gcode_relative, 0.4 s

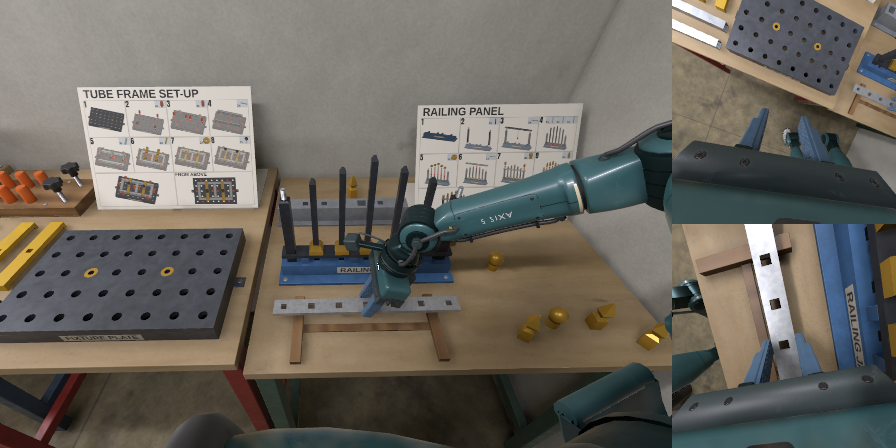R 419 -213 38, 11 32 -94, 94 -33 0, 32. L 386 268 331, 34 -6 -94, -17 -99 0, 43. Base. Head -21 42. Camera 108 -30 568, 69 -26 -67, -35 -94 0

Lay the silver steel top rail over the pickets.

T1 G91 G1 X22.4 Y-8.1 Z64.7 A0.0 B0.0 C0.0 S0.0
